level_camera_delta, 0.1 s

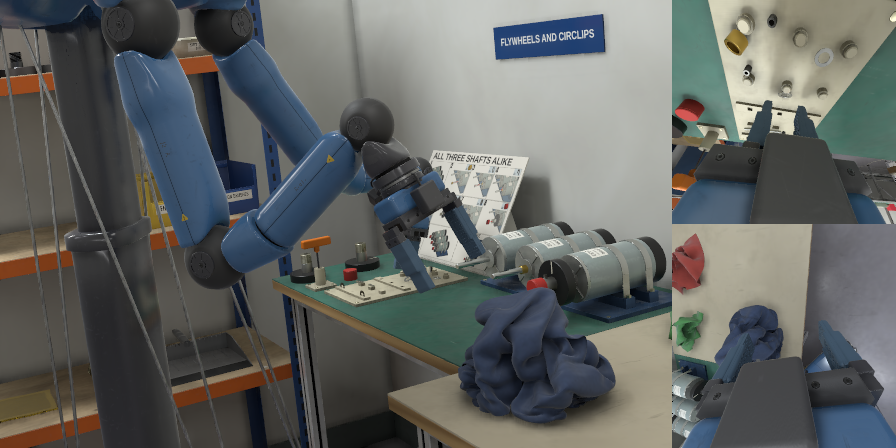R 122 302 1239, 41 90 -16, -76 24 -60, 94. L 106 514 2157, -24 96 -14, 45 -2 -89, 34. Camera 562, -2 18 98, 99 11 0

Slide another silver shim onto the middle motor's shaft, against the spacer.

R500500500 L500504500
